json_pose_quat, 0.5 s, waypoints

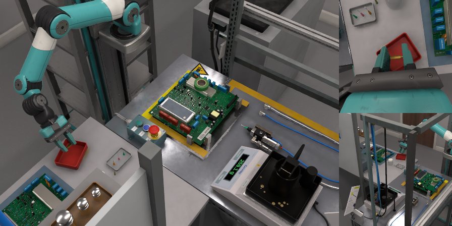R 408 -628 61, 68 -2 -73, -3 -100 0, 30. Camera 1180 -978 1210, -39 48 -79, 79 62 -2
{"arm": {"position": [0.408, -0.628, 0.061], "rotation": [0.007, 0.931, -0.014, 0.365], "gripper": 0.030}}

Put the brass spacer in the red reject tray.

{"arm": {"position": [0.410, -0.629, 0.018], "gripper": 0.021}}
